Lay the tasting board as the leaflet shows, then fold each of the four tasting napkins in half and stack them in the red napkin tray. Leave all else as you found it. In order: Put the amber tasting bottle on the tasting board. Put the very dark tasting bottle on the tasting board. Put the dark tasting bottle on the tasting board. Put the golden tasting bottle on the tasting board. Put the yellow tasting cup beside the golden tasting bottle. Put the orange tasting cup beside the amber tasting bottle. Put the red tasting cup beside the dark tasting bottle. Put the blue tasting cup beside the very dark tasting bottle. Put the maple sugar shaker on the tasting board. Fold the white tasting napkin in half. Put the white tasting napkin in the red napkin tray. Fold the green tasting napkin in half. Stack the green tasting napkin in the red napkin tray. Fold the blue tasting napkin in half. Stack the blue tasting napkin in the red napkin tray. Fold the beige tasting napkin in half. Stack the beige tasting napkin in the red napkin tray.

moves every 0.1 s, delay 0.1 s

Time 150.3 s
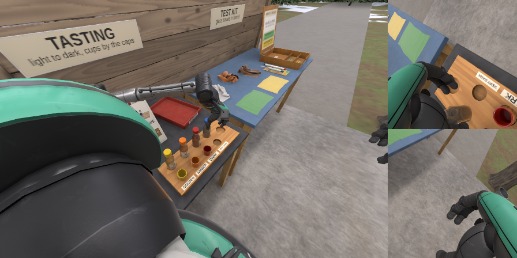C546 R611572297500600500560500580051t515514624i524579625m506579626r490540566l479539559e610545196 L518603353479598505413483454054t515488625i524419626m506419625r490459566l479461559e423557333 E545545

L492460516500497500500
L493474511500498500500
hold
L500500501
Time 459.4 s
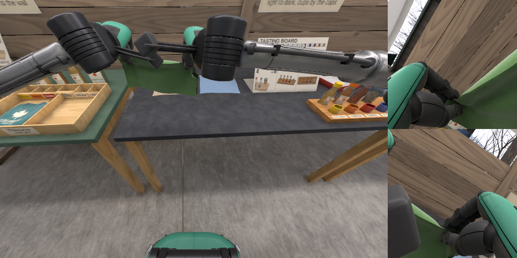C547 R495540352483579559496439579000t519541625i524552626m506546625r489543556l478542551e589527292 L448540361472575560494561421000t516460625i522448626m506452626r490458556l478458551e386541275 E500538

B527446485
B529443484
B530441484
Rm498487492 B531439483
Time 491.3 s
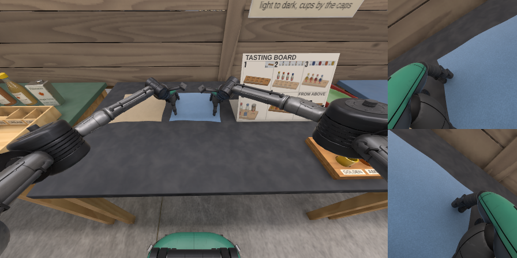C547 R526612395495599510500490599096t515494624i524606624m506606625r490540566l479539560e576550297 L474613397517598510500511401096t516509624i524394624m507394626r490460566l479461560e422562295 E500538

R500504490t502497500 L500502489t500505498
R500504490 L500503488
R500504489 L500503488t499506497
R500505490e508498497 L500502488
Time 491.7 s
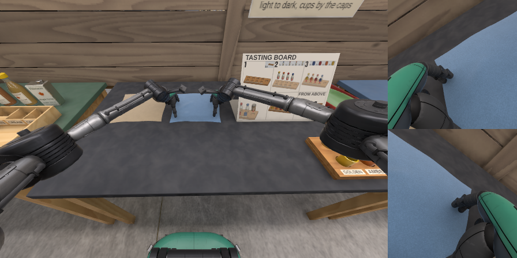C547 R526612392495599510500490599092t516499625i524606624m506606625r490540566l479539560e579550296 L474613392518598510500511401096t517511623i524394624m507394626r490460566l479461560e418564293 E500538

R500505490t501493498 L500502489
R499505491 L500502491t499504499
R500505494 L500501494
R500504496t501492499 Lt499504499
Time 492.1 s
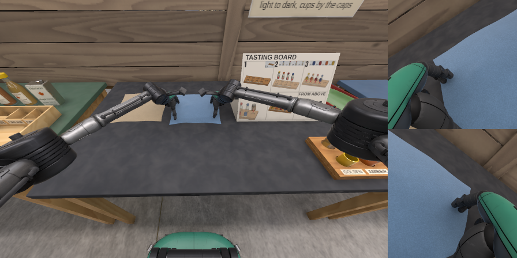C547 R526612389495599510500490599091t517500624i524606624m506606625r490540566l479539560e582549295 L475613388518598511500511401096t516512623i524394624m507394626r490460566l479461560e414565291 E500538

Rt500493499
L499502499t498503499
hold
hold
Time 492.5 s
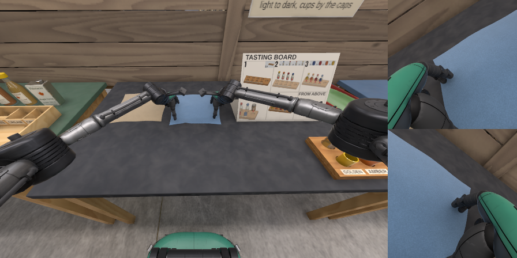C547 R526612389495599510500490599092t518499624i524606624m506606625r490540566l479539560e582549295 L474613388518598510500510401096t516513623i524394624m507394626r490460566l479461560e414565291 E500538

Rt499493499
hold
Rt498493499
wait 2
R500504496t498494498 L500502497
R500504492 L500502494t497502499
R500504488 L499502490
R501504485 L499502487t498502499
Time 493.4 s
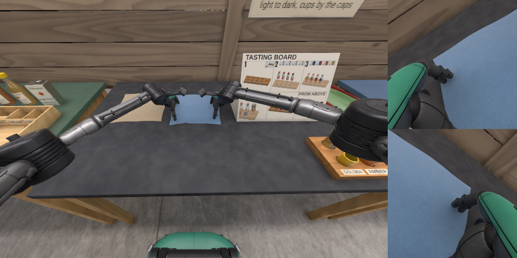C547 R526612387495599510500490599092t517499624i524606624m506606625r490540566l479539560e583549294 L475613387518598510500510401096t515513623i524394624m507394626r490460566l479461560e413565290 E500538

R501503484 L499502486
R501503484 L500502486
R500503486 L500503488t500504499
R500503489 L500503490
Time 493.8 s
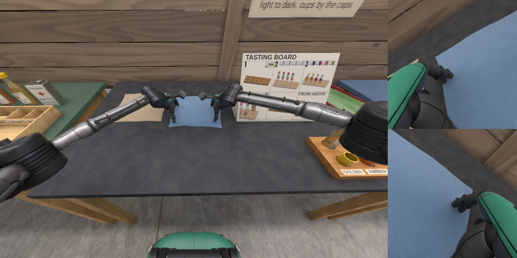C547 R526612382495599510500490599093t516498624i524606624m506606625r490540566l479539560e587549292 L474613382518598511500511401096t514512623i524394624m507394626r490460566l479461560e409566288 E500538

R500503493 L500503493
R500503496 Lt501506498
Lt501506498
Lt501506498
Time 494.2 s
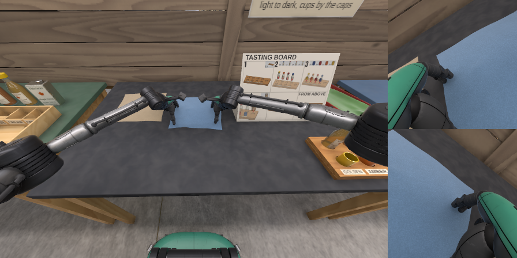C547 R526612379495599510500490599094t516498624i524606624m506606625r490540566l479539560e589549291 L474613379518598510500510401096t514511623i524394624m507394626r490460566l479461560e408566287 E500538

Rt500494499
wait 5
Rt501495499 L500499499
L500497500
L500495503t501503499
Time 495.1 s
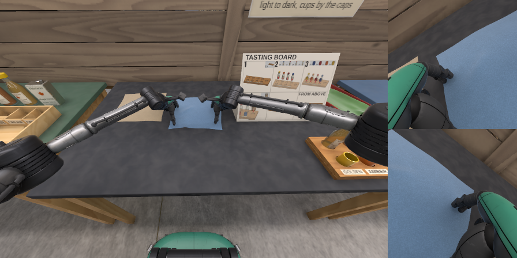C547 R526612379495599510500490599094t516497624i524606624m506606625r490540566l479539560e589549291 L474613379518598510500510401096t515514623i524394624m507394626r490460566l479461560e408566287 E500538

L500494508t500498501
L500495515t500496501
L500497520e513493510
L500499521
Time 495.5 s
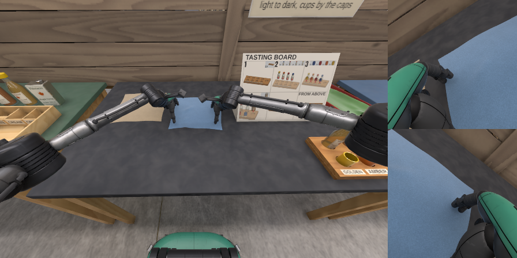C547 R526612379495599510500490599094t516497624i524606624m506606625r490540566l479539560e589549291 L474611383517598510500510401096t515514622i524394624m507394626r490460566l479461560e410565288 E500538

L500500517
L500502511
L500504506
L499506502
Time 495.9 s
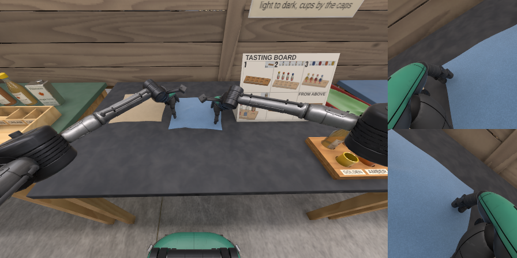C547 R526612379495599510500490599094t516497623i524606624m506606625r490540566l479539560e589549291 L474611390518598510500510401096t515512623i524394624m507394626r490460566l479461560e415564292 E500538

L500506500
hold
hold
hold
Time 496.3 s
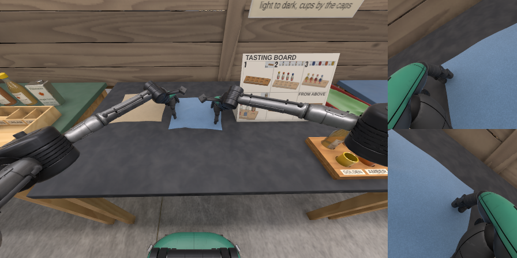C547 R526612379495599510500490599094t516497623i524606624m506606625r490540566l479539560e589549291 L474613391518598510500511401096t515512622i524394624m507394626r490460566l479461560e416564292 E500538

B497500500
B487500500
B472500500
B458500500
Lt500508498 B449500500
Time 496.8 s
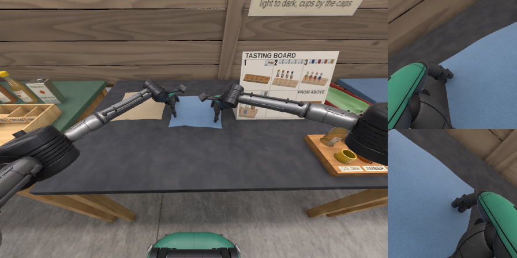C547 R526612379495599510500490600088t517503624i524606624m506606625r490540566l479539560e589548290 L474613391518598510500510400096t515505624i524394624m507394626r490460566l479461560e416563290 E500538

Rt500489499 Lt499509497 B447500500
Lt500505498 B452500501
Lt500501499 B463500501
Lt500499501 B478500500
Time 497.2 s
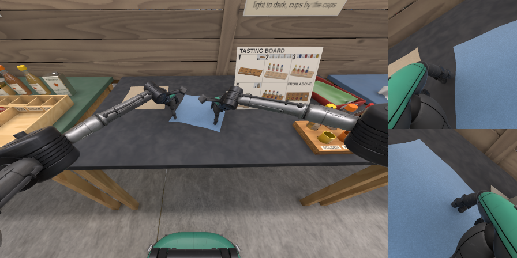C547 R526612379495599510500489599096t517494623i524606624m506606625r490540566l479539560e589549293 L474613391517598511500511401096t515513622i524394624m507394626r490460566l479461560e416565293 E500538

Lt500500501
Rt499498500
Rt499499499
Rt499502500
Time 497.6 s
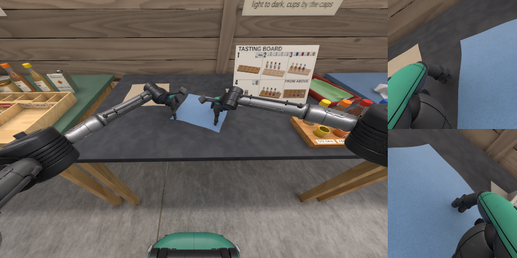C547 R526612379495599510500490599096t517490623i524606624m506606625r490540566l479539560e589549291 L474613391518598511500511401096t515515622i524394624m507394626r490460566l479461560e416564292 E500538

Lt500496501
Rt498502500 Lt499496501
Rt498501500
hold
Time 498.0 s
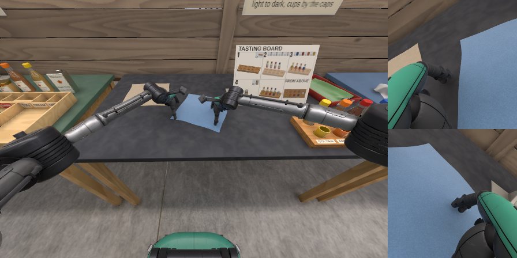C547 R526612379495599510500490599096t517491622i524606624m506606625r490540566l479539560e589549292 L474613391517598510500511401096t515513622i524394624m507394626r490460566l479461560e416564292 E500538

hold
R500500500500500500500 L500500500500500500500t499496501
Rt498502500
Lt500496501
hold
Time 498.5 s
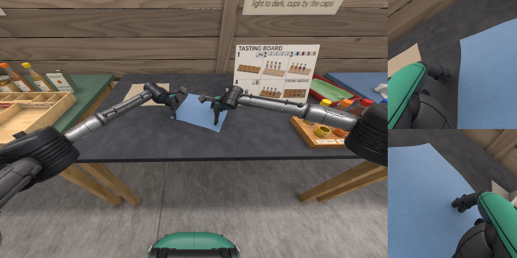C547 R526612379495599510500490600096t516491622i524606624m506606625r490540566l479539560e589549291 L474613390518598510500510401096t515512623i524394624m507394626r490460566l479461560e416564292 E500538

hold
Lt500497500
Rt499511504i500493501m500496500 L500500500t500489503i500507501m500504500
R500500498t500510503i500487501m500491500 L500497498t500489502i500513501m500509500
R499500496t500509502i500493501m500488500 L501495497i500507501m500511500
R499501495t500506500i500495500m500495500 L502494497i500505500m500510500
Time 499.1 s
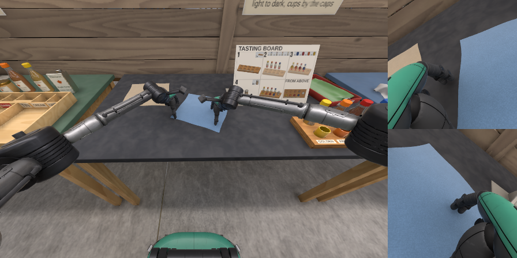C547 R526612378495599510500490600090t515495624i524598625m506602625r490540566l479539560e589549291 L474612390517598510500510401089t515505625i524402625m507398626r490460566l479461560e415564292 E500538

R500502496t500504500i500497500m500495500 L503494500t500498500i500503500m500505500
R500502497t501504501m500498500 L505496507t500498500i500502500m500501500
Rt500501500i500500499m500499500 L507498512t500502500m500501500
R500502498t501503500i500499500m500499500 L507500513t500499500i500501500
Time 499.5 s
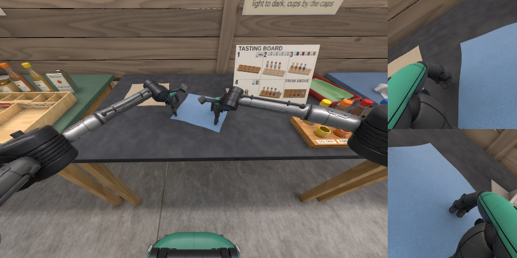C547 R526612377495599510500490600077t515501625i524592625m506594625r490540566l479539560e590549291 L476610391518598510500510401077t515499625i524407626m506407626r490460566l479461560e416563292 E500538

Rt501509501i500496501m500496500r500500498l500501498 L505501511t500491500i499506500m500505499r500500498l500500498
Rt500499500i500500501m500499500r500501500l500501500 L503503508t500483500i499509500m500508499r500500497l500500497
R499502499i500501500r500500501l500500501 L501505504t500501499i500499500m500499500r500500501l500500501
Rr500500501 L500507502r500500502l500500502
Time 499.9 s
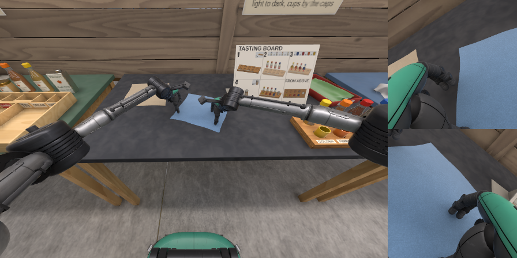C547 R525612376495599510500490600073t515503625i524590626m506591625r490540565l479540559e590549291 L478611395518598510500510401064t515491625i523412626m506412625r490460564l479461558e422563295 E500538

Rt501498499 L501506501
R500502499 Lt500504500
Rt501498500
Rt501497500 Lt500503500
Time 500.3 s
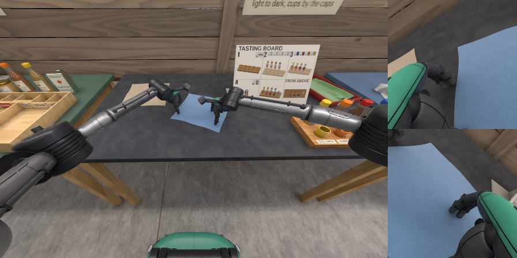C547 R526612376495599510500490600075t515502624i524592626m506592625r490540566l479539560e590549291 L478613396518598510500510401073t515497624i524408626m506408625r490460566l478461560e423563295 E500538

hold
L499501499
L498501496t501504500
Rt501496500 L496501492
L495501488t500505500
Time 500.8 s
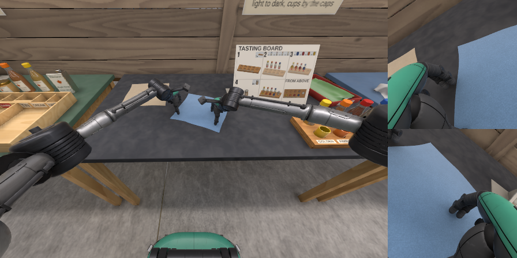C547 R526612376495599510500490600075t515502624i524592626m506592625r490540566l479539560e590549290 L478613395518598510500510401074t516497625i524408626m506408625r490460566l478461560e422563294 E500538

L495501486
L495502485
L496502485t498504499
L496502484
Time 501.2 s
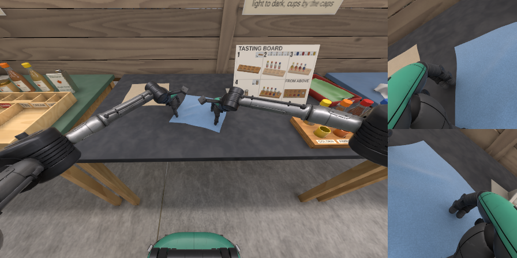C547 R526612376495599510500490600075t515502625i524592626m506592625r490540566l479539560e590549290 L476612389518598510500511401075t517498625i524408626m506408625r490460566l478461560e416565292 E500538

Rt501496499 L497502484t497505499
L497502484e486500493
L498502484
Rt501495500 L498502484t497505499
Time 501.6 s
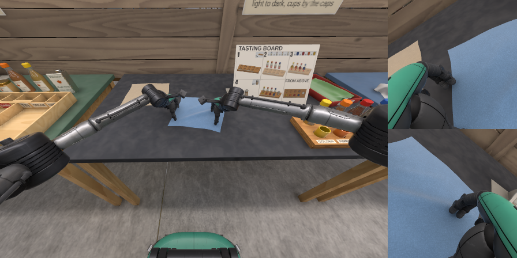C547 R526612376495599510500490600076t515502624i524592626m506592625r490540566l479539560e590549290 L475612383518598510500511401075t516498625i524408626m506408625r490460566l478461560e411566289 E500538

R499501499 L498502485t497506499
L498502487
L499502490
Lt498506499
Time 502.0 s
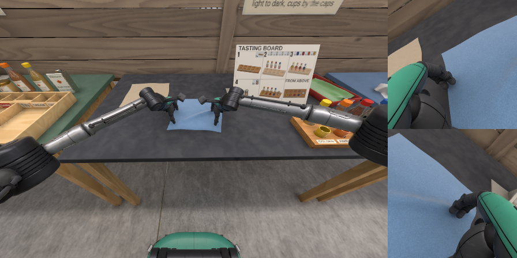C547 R526612376495599510500490600078t516500624i524592626m506592625r490540566l479539560e590549290 L474612377518598510500510401075t515498625i524408626m506408625r490460566l478461560e406566286 E500538

Rt500498500
hold
Rt500499500
Rt499499499 B498500500
B489500500
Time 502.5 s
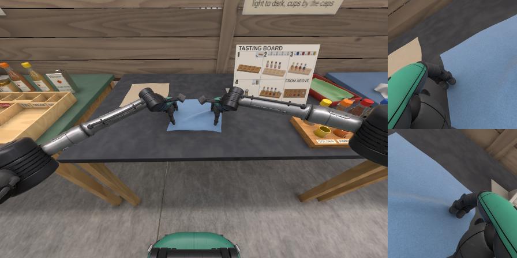C547 R526612376495599510500490600078t516500625i524592626m506592625r490540566l479539560e590549290 L474612377518598510500510401076t514499624i524408626m506408625r490460566l478461560e406566285 E500538

Lt499505499 B475500500
B461500500
L500501492t499511499 B450500500
Rt499491500 B443500500
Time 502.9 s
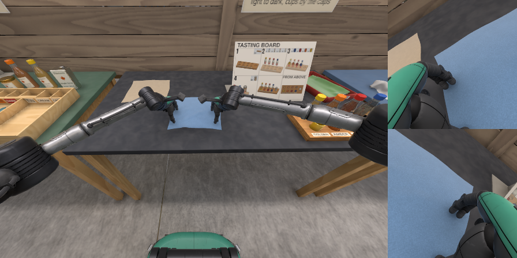C547 R526612376495599509500491600072t515506624i524592625m506592625r490540566l479539560e590548292 L474612376518598509500510400072t515496624i524408626m506408625r490460566l478461560e406566288 E500538

Rt499492500 Lt499509499 B443500500
B448500500
Lt500502499 B457500500
Rt500501500 Lt501496501 B469500500
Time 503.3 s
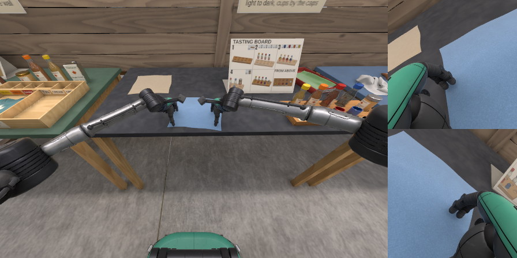C547 R525612376495599510500490599080t514498624i524592625m506592625r490540566l479539560e590549294 L474612377518598510500510401082t514506623i524408626m506408625r490460566l478461560e406567289 E500538

Rt501502500 Lt501494501 B485500500
Rt501503500 Lt501494501
Rt501503500
hold
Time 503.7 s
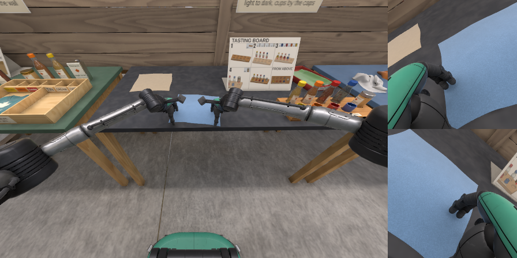C547 R525612376495599510500490599079t515499624i524592625m506592625r490540566l479539560e590549290 L474613376518598510500511401078t515501624i524408626m506408625r490460566l478461560e405566285 E500538

hold
Rt500505501 Lt500496501
Lt500496500
hold
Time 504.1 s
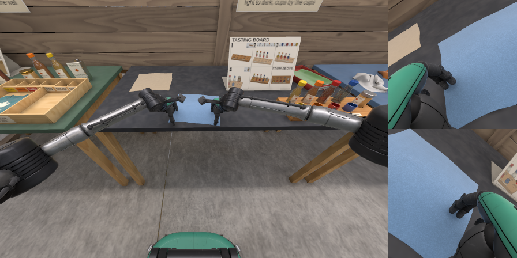C547 R525612376495599510500490600077t515500624i524592625m506592625r490540566l479539560e590549291 L474613376518598510500510401077t515500624i524408626m506408625r490460566l478461560e405566286 E500538

Rt500503500
hold
R500500500t500504500 L500500500500500500500t500497501
R500498501 L500498501
R500495501 L501495501
R500493502500500501500t500500501 L502493503500500501500t500501500
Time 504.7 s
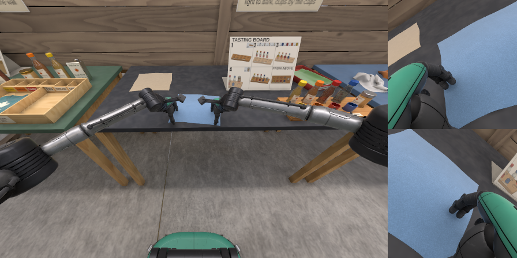C547 R525612376495599510500490600075t515503624i524592625m506592625r490540566l479539560e590549290 L474612376518598510500510400074t515497625i524408626m506408625r490460566l478461560e406566285 E500538

R500492504500500502500t500498500 L502492505500500502500
R500494508500500503500 L501494511500500503500
R500497512500500505500 L501497518500500505500
R501500515500499506500 L500499525500499506500t500501500
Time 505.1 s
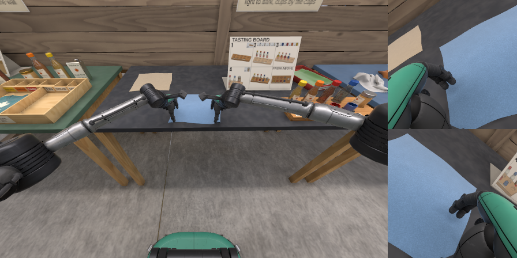C547 R525609378492599510500490600075t515502625i524592625m506592625r490540566l479539560e590548291 L474610379515598510500510400075t515498625i524408626m506408625r490460566l478461560e408565288 E500538

R501500517500499507500 L500499529501499506500
R501500514500500505500 L500500524501499505500
R501501509500500503500 L500500516
R499504505 L500503509500500501500
